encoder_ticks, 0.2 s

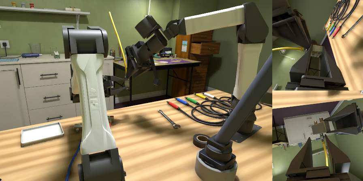R joints 45 5 98 29 113 28, 409 -16 184, 76 21 -61, -17 98 12, 39. L joints 16 31 117 -56 12 98, 399 21 159, -7 -100 -1, -18 2 -98, 27. Camera -194 421 363, 76 -58 -31, -60 -80 2
2563,2104,3162,2377,3335,2366,39,2228,2397,3384,1416,2185,3164,27

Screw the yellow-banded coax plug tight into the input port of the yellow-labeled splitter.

2502,2071,3222,2287,3158,2238,39,2228,2397,3384,1416,2186,3164,17
